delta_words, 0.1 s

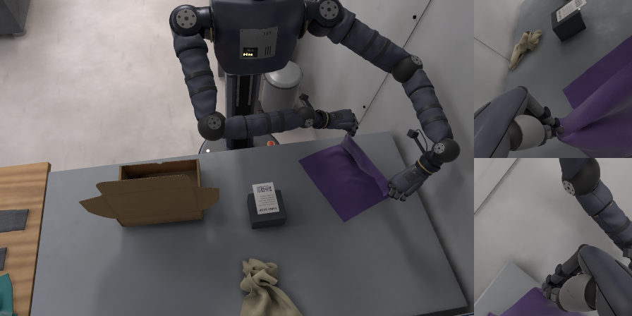R 435 1030 719, 52 85 2, 83 -52 19, 0, tips 15 43 125, 22 50 126, 5 51 127, -12 47 122, -28 49 109. L 559 1057 482, 9 100 1, 87 -8 49, 0, tips 11 -51 123, 21 -48 125, 1 -51 126, -12 -47 121, -28 -49 109. Base. Camera 1196, 2 87 49, 100 -3 0

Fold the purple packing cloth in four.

R left 19 down 16 near 8 tipaway 0t504534482i496480490m500487493r500500500l500500500 L left 12 down 11 near 5 tipaway 0t509469483i497519491m504512494r500500500l500500500 B500500500
